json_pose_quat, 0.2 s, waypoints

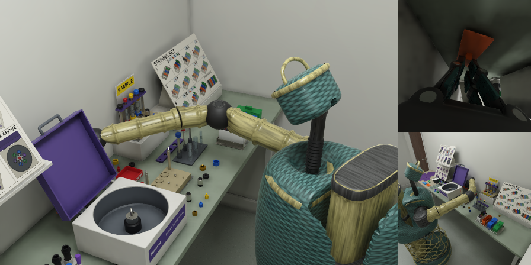R 737 471 845, -23 67 -70, -97 -22 11, 11. Base. Camera -598 977 1922, 66 -55 -52, -65 -76 -2
{"arm": {"position": [0.737, 0.471, 0.845], "rotation": [0.199, -0.707, 0.594, 0.329], "gripper": 0.011}, "base": [0.000, 0.000, 0.000]}

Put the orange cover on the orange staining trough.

{"arm": {"position": [0.741, 0.462, 0.865], "rotation": [0.198, -0.707, 0.594, 0.328], "gripper": 0.007}}
